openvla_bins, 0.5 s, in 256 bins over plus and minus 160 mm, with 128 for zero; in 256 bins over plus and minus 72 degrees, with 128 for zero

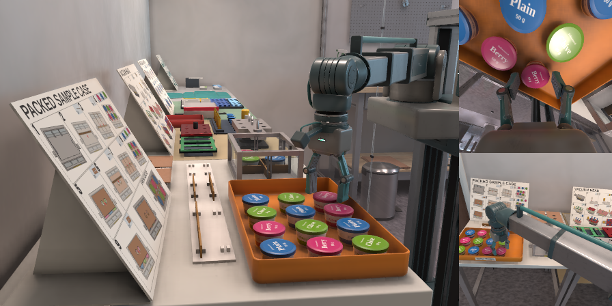R 195 77 866, 0 97 24, -70 -17 69, 61. Camera 328, 0 -97 -24

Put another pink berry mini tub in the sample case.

128 129 128 128 128 128 131
